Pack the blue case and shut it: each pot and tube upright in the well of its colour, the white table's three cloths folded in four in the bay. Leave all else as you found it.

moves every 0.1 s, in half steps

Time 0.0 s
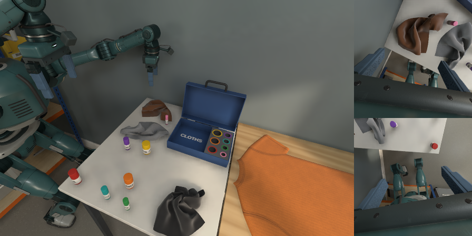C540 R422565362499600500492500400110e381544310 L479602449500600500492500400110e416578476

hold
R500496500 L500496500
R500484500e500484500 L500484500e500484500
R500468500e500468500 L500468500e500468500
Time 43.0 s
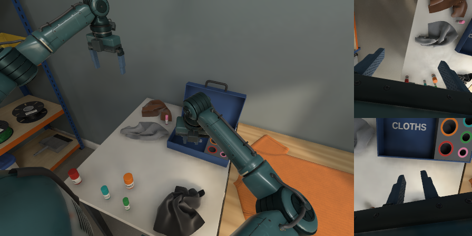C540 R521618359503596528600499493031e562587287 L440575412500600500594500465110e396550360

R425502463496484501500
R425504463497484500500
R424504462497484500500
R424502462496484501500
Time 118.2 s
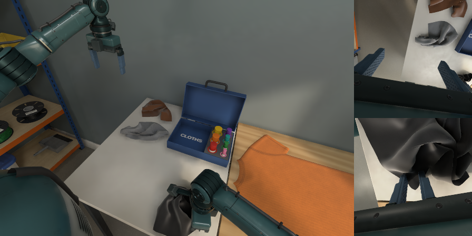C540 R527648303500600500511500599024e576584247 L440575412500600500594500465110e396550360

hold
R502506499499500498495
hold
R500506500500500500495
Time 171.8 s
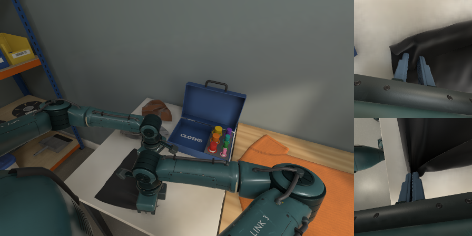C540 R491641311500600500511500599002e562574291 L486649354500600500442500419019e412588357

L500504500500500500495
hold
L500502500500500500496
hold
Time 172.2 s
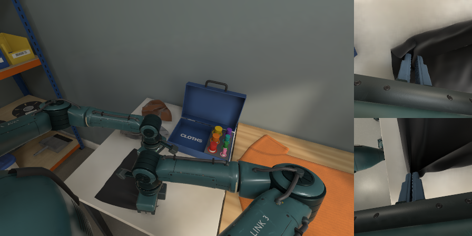C540 R491641311500600500511500599002e562574291 L486649354500600500442500419010e412588357

L500502500500500500497
hold
L498502501500500500497
hold
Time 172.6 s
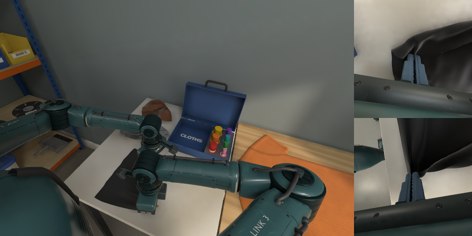C540 R491641311500600500511500599002e562574291 L486649354500600500441500419002e412588357

L500504500
hold
L500502500
L500502500500500500505
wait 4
R500500500502496499500 L501500502
R500500500503492500500 L501498502
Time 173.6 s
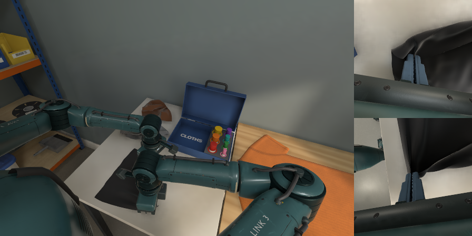C540 R491641311500600500510500599002e562574291 L486649354500600500441500419002e412588357

R497498500504486499500 L501494502497504500500
R496496501504478499500 L501490502494506499500
R494496502507472499500 L503486503494506499500
R494496502509468498500 L503486503493508501500
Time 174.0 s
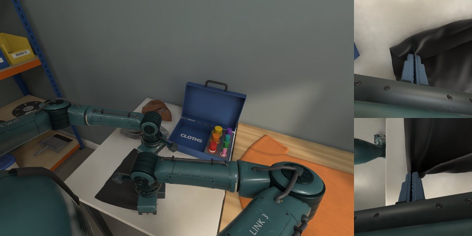C540 R490640311500600503498497600002e562573291 L487647354500600497439498421002e412587357

R494494499509468498500 L504486502492508499500
R493494501509468498500 L504484502492508499500
R493494501510466499500 L504484502492508499500
R493494501510466499500 L504486502494508499500
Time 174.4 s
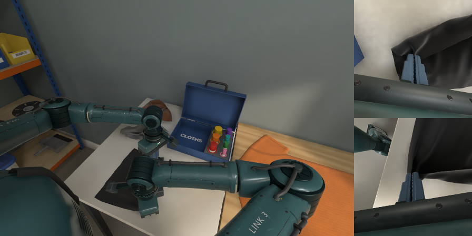C540 R489639311499599511471489595002e561572292 L488643355500600491434493425002e413586357

R493494504509468498500 L503486503494508499500
R491496502509468498500 L501486502492508499500
R490496503509466498500 L500486503492508499500
R488494502509466498500 L500488503493508501500
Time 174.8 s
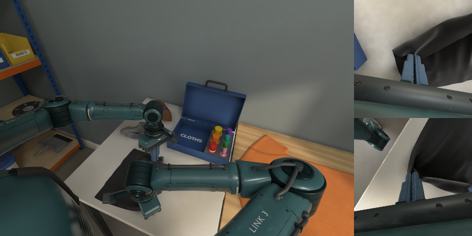C540 R487638311497598518448483584002e561570292 L488640355500599485430490430002e414585358

R487494503507468496500 L500488503494508499500
R487494503505468496500e492486512 L498490504494508499500
R487494503503466495500e487482513 L498490504496506498500
R487494503502466493500 L500492503496506498500
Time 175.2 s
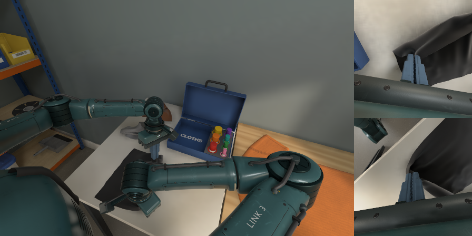C540 R484637312495598521431482570002e559568294 L488638356499598482426487434002e414585358

R487494503502468493500 L498492504496506498500
R484492506502468493500 L497492505497506500500
R483494504504466492500 L495494504497506500500
R483494504504466492500 L495492504496506498500
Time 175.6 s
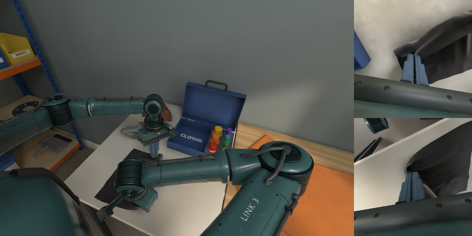C540 R481635313495598521415485550002e556565298 L487637357499598480423486437002e414584358

R483494504502466493500 L495492504496506498500
R483494504503466495500 L495494504496506498500
R483496504503468495500 L495496504494506499500
R483496504502468493500 L494496505496506501500
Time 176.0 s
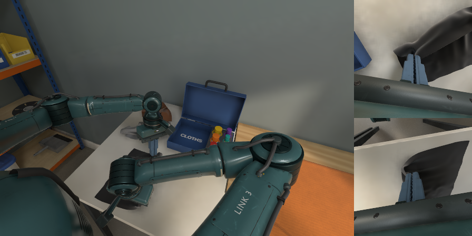C540 R477634314495597523404489524002e552563301 L486635358500597476420485442002e413584358

R482496507504466492500 L494496505497506500500
R482496507504466492500 L494496505497506497500
R481498505502466493500 L491498505497506497500
R481498505499466493500 L491500505499506498500
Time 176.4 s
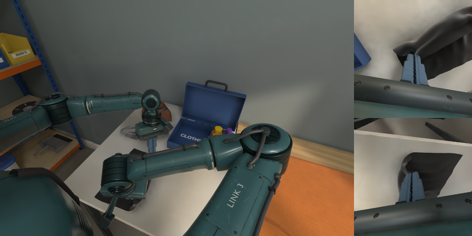C540 R473633315495597524400495499002e548560305 L485634359500596474417485446002e412584358

R478500505499466493500 L489500506500506500500
R478500505498468494500 L488500507503506500500
R478502505495468494500 L488500507504504499500
R477504506495466494500 L488502510506504498500
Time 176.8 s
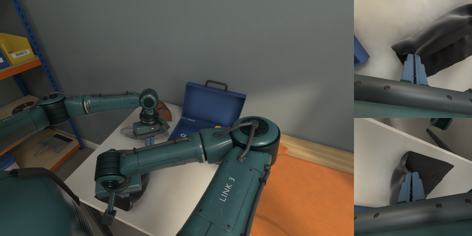C540 R469633317494598521403500475002e543558308 L482634360499597475415486449002e410584359

R475506505495466494500 L486504509506506498500
R475506505495466494500 L485506510504506499500
R475506505494466492500 L486506509504504499500
R477506504494466492500 L486506509506504498500
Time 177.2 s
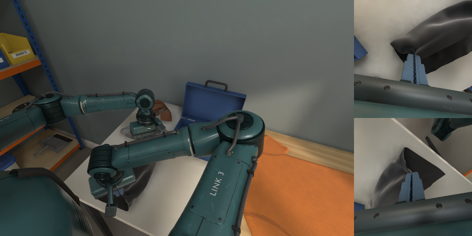C540 R464635319495599516413503451002e537558312 L479635361499597478413488452002e406584360

R477506504495466494500e469494516 L485508510507506499500e483494504
R477508504495466494500 L486508509507506499500
R478510502495468494500 L488508510506504498500
R477512504495466494500 L486510512506504498500
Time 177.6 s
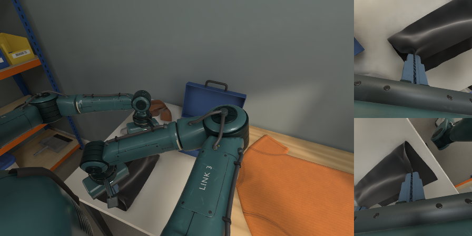C540 R459636320497599512427506431002e531557315 L476637363499598482411491455002e403584360

R474514503493466495500 L483512511507506499500
R473516502490466498500 L480516514510506499500
R473520502490466498500 L479520515512504498500
R473522502490466498500 L482522515510504497500
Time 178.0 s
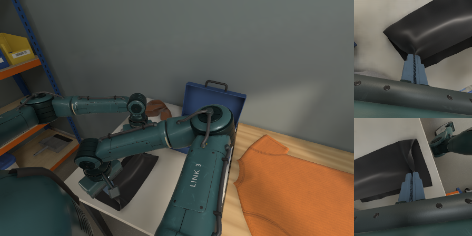C540 R454640322498600507447505416002e525560317 L472641364499599487409493458002e399585360

R474522500490468498500 L483520514510504497500
R477518498490472498500 L487516513509502498500
R483512496492480499505 L492510512507502499500
R489508493493488501500 L498506510507502499500
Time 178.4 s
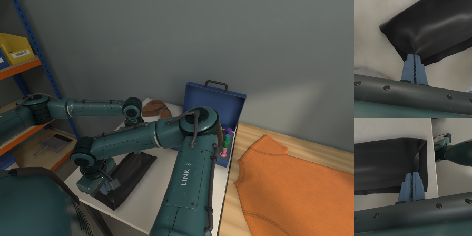C540 R450643324500600502464502407003e520563319 L468644366499600491408495460002e395586360

R494506492 L501502507
hold
hold
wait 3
R495502494 L504500507
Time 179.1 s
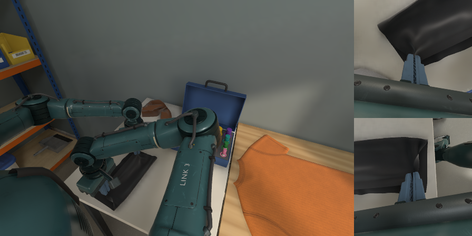C540 R450644324500600501466501406003e519563319 L468645366499600492408496460002e395586360

R493502495 L502500506503500497500
R489504496 L501502504503502497500
R487504497 L501502504503504497500
R484506500 L498504504503504497500
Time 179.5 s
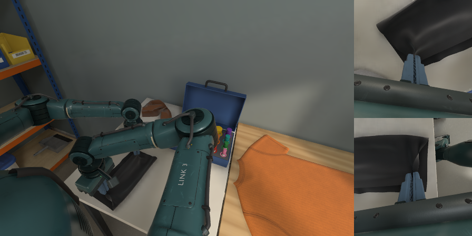C540 R448644325500600501466501406003e518564320 L467645366499600493407496462002e394587360

R482506500496498501500 L498504504503506497500
R480508501 L498504504502506496500
R481508503 L500504503502506496500
R483508501 L500504503503504497500
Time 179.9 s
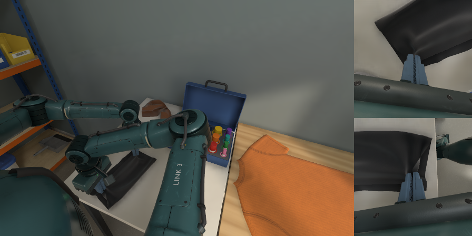C540 R445646326501600500467500406003e515565321 L466647365500600493406498466002e392587360

R486506502 L500502503503504497500
R490506501497500503500 L501502502
R493506498 L501500502502502499500
L503500503
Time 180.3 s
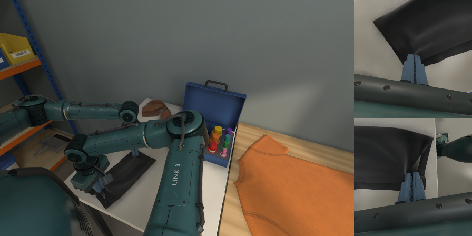C540 R443646327500600499467499406003e513566321 L466647365500600494405498468002e392587360

R497506497498500501505
hold
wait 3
R500502497 L501498502
R500500497499500498500 L501496502502502499500
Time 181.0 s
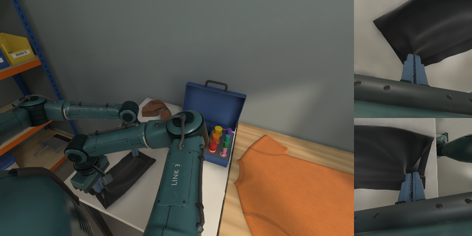C540 R443646327499600499467499406002e513567321 L466647365500600494405498468002e392587360

R502496499 L501490502502504499500
R502492499500500500500 L503486500500506500500
R500488500 L503484500499508498500
R498486501500500500505 L501484502499508498500
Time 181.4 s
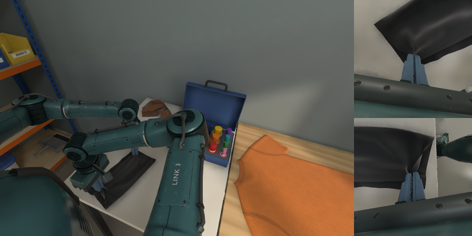C540 R443644327500600500467500406002e513566321 L466644365500600493404499473002e392586360

R494488502 L497488503500506500500
R488492502 L494492502
R485498504500502500500e481494503 L493496504
R485502504 L493500504
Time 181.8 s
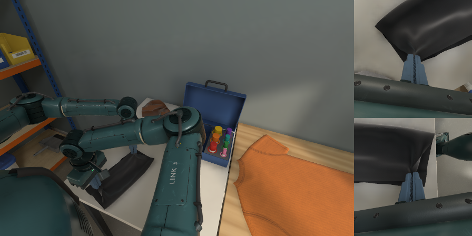C540 R441643328501600500467500406002e511564321 L465643366500600493403498475002e391585360

R487508503 L494508502
R490512501 L496512501
R496512501 L498514501
R497510500 L500512503
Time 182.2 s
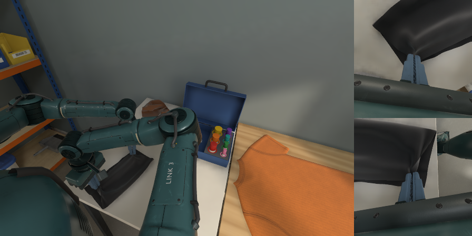C540 R439645329501600500467500406002e509565322 L464645366500600493403498475002e390586360

R499508498 L501508502
R499506498 L501504502
R499504498
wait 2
L501500502
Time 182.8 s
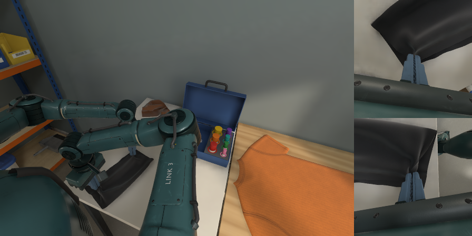C540 R439646329500600500467500406002e509566322 L463646366500600493403498475002e390587360

R500502497499500498524 L501500502502500499524
hold
hold
hold
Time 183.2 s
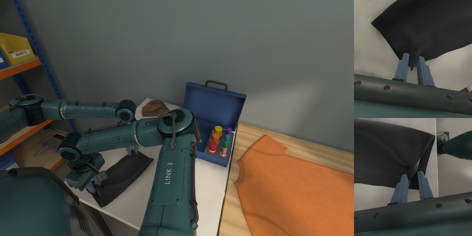C540 R439646329501600500467500406025e508566322 L464646366500600494403499475023e389587360

R501500502
hold
hold
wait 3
R500490500500500500514 L500492500
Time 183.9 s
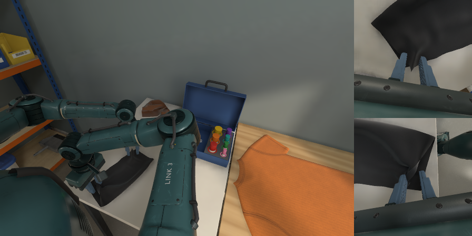C540 R439646329501600500467500406026e508566322 L464646366500600494403499475026e389587360

R500478500 L500480500
R500460500 L500458500
R503446500500502500500 L497444500e498468507
R508448501500510500500 L493444501500498500500
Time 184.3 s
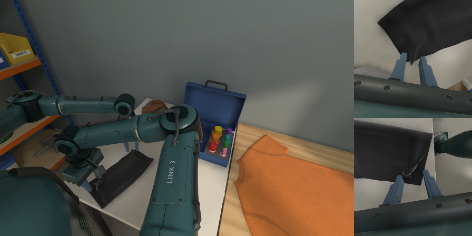C540 R439638329501600500466500406040e510562321 L464638366501600494403499475026e389583361

R511458504500518500500 L488454502500494500500
R510474502500526500500 L488468502500492500500
R508486501500534500500e510484497 L490478503498490501500
R507492502500536500500e506488498 L490484503497488500500
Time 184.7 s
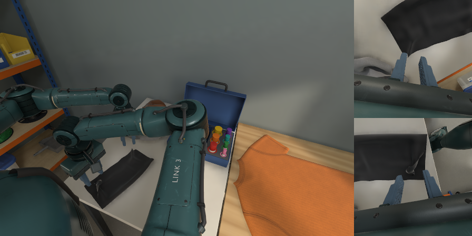C540 R441632329501600500452500412040e513558320 L461631366501600494404499471026e387579361

R507492502500536500500e506490498 L490486503499488498500
R507492502500536500500e506492498 L487488503500488500500
R507492502500538500500e506494498 L487486503500488500500
R508494504500538500500e506494498 L487488503500486500500
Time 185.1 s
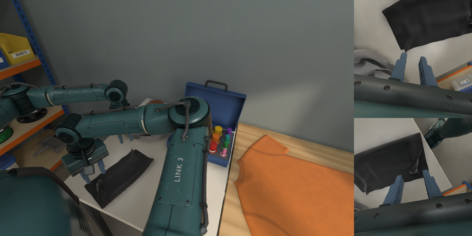C540 R443630330500600499428500431040e514557320 L459628367502600493408499461026e384578361

R510494502500536500500e510492497 L487488503500488500500
R510494502500536500500e510492497 L487486503500488500500
R510494502500536500500e510492497 L485486504500488500500
R510494502500536500500e510492497 L485486504500488500500
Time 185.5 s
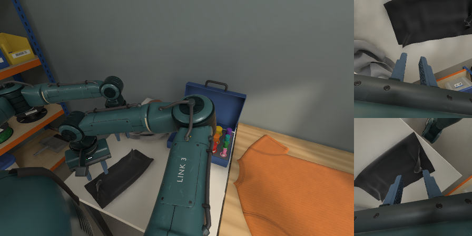C540 R445629330500600499411500453040e516555319 L456625368503600494412499452026e381577361

R510494502500536500500e510494497 L487488503500488500500
R511494504500536500500e507492496 L487488503499488498500
R511494504500536500500 L487486503499488498500
R510494502500538500500 L485486504500488500500
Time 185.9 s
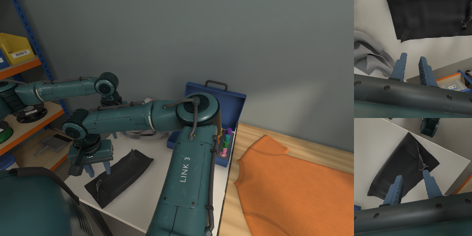C540 R447627331500600499402500479040e518553318 L453622369504600493417500445026e377576360

R510494502500538500500 L485488504500488500500
R510494502502536499500 L487488503500488500500
R510494502502536499500 L487486503500488500500
R510494502500536500500 L485486504500488500500
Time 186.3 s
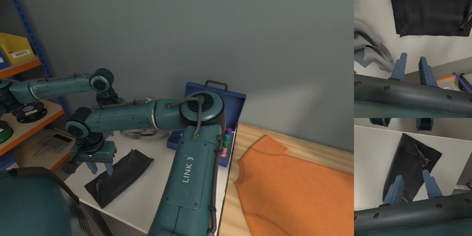C540 R449626331500600500400500507040e520552318 L450619369504600494422500437026e375575360

R511494504500536500500e511486494 L485486504500488500500
R511494504500536500500 L487486503500488500500
R511494501500536500500 L487486503500488500500
R510494502500536500500 L487488503499488498500
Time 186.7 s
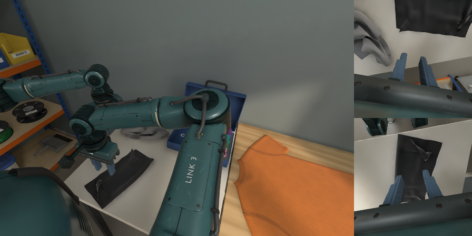C540 R451625332500600500405500531040e522550317 L447616370505600494427500431026e372573359

R510494502500536500500 L487488503499488498500
R511494504500538500500 L485488504500488500500
R511494504500538500500e503486495 L485486504500488500500
R510494502500536500500 L487486503500488500500
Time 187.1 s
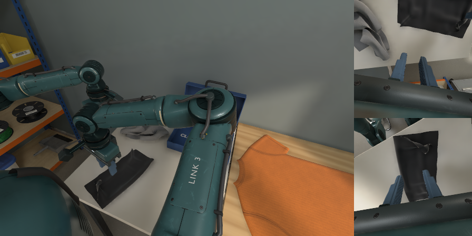C540 R454623333499600500419500559040e524548315 L444613371506600495435500424026e369572358

R508492501500536500500 L486486502500488500500
R510492502500536500500 L485488504500488500500
R511494504500536500500 L485488504500488500500
R511494504500536500500 L487486503500486500500
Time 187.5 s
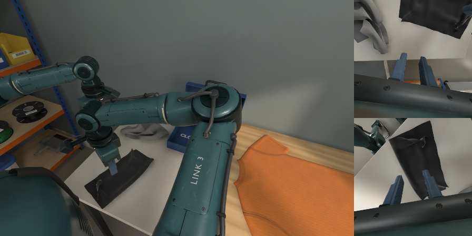C540 R456622333499600500438500578040e525546314 L441611372507600495442500418026e366571357

R510494502500536500500 L487486503500488500500
R510494502500536500500e502484493 L487486503499488498500
R510494502500536500500 L487488503499488498500
R510494502500534500500 L487488503500490500500
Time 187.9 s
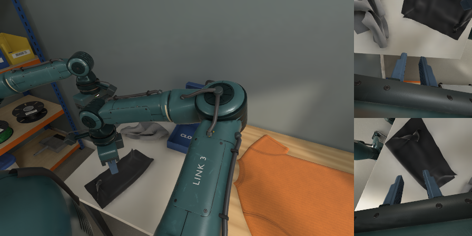C540 R458620334499600500461500592040e526543313 L438608372508600495450500413026e363570357

R508496501500528500500 L490490503500490500500
R507496502500520500500 L493494504
R504498502500512500500 L496496501500496500500
hold
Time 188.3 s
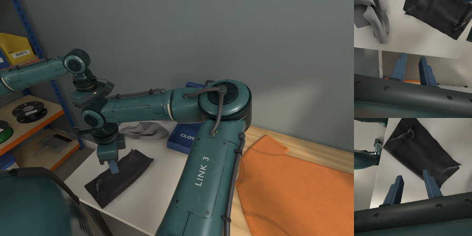C540 R459620334499600500476500597040e528542312 L436606373508600496455500411026e362570356

R500500500
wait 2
R497504500500500500495
R496510501
R493518501499502498495
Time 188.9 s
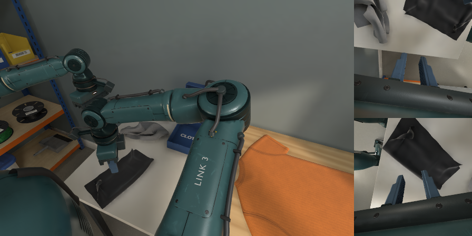C540 R459621334499600500477500597035e527543312 L436606373508600496455500411026e362570356

R488526502
R486532502502500499495
R486536502
R484538503500502500495e479514512
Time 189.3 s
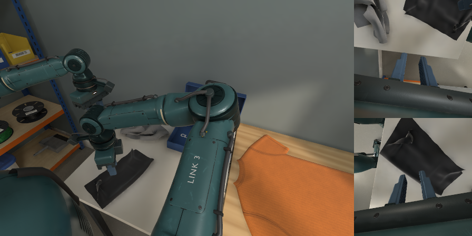C540 R456627334500600500477500597027e523546315 L436606373508600496455500411026e362570356

R484538503
R483538501500500500495
R484538500
R484538503500502500495
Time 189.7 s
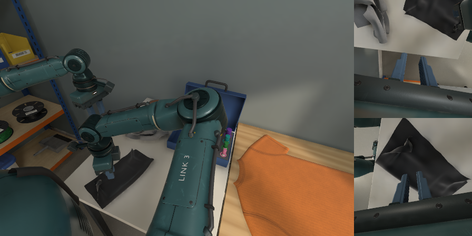C540 R453635335500600500478500598017e519551318 L436606373508600496455500411026e362570356

R484538500
R486538499502500499497
R485536497
R476526496501500502500
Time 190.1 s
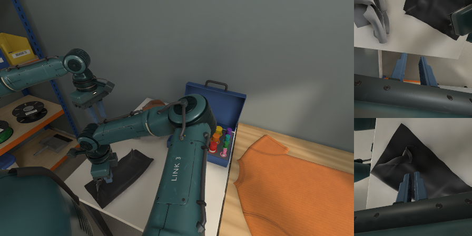C540 R449644335501600500479500598008e514556320 L436606373508600496455500411026e362570356

R466516494e471508506
R461508491e465504505
R460504492e463504505
R460502492500500500503
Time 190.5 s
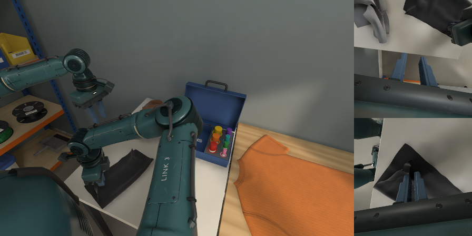C540 R443646333500600500479500598008e507558321 L436606373508600496455500411026e362570356

R458502490500500500503 L500500500
R458502490500500500497
R458502490e469522503
R461502491e474534503
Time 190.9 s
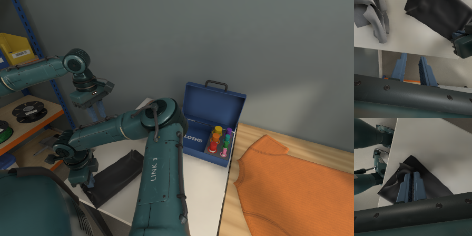C540 R434646332501600500479500598006e499560322 L436606373508600496455500411026e362570356

R461500491e478536502
R468488493500502500500e483528501
R476476496500504500500e487510500
R485466497501506502500
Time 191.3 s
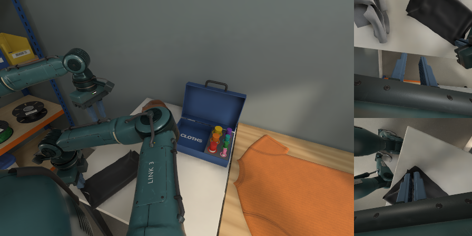C540 R426645330501600500480500598006e496566322 L436606373508600496455500411026e362569356

R493464498501508502500
R504462502500512500500
R514466504500516500500
R525474508500522500500
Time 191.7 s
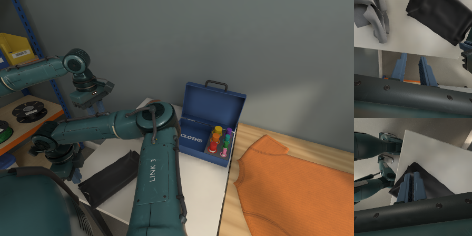C540 R426636330500600500489500599006e498562322 L436606373508600496455500411026e362569356

R535482510500526500500
R539488512500526500500
R539492512500526500500
R537492511500526500500
